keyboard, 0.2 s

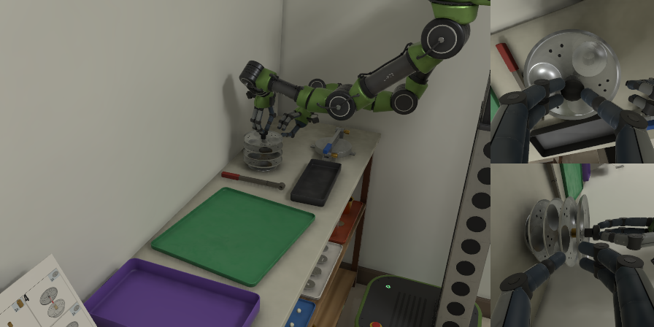R 166 850 1989, -69 26 -67, -19 -97 -18, 16, tips 0 -17 146, 12 16 146, -12 16 147. L 84 807 1911, -1 100 0, 71 0 71, 20, tips 0 20 145, 12 -18 147, -12 -18 147. Base. Camera 964, 1 45 89, 100 -2 0

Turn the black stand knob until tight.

L> a1 r3 q16 x2
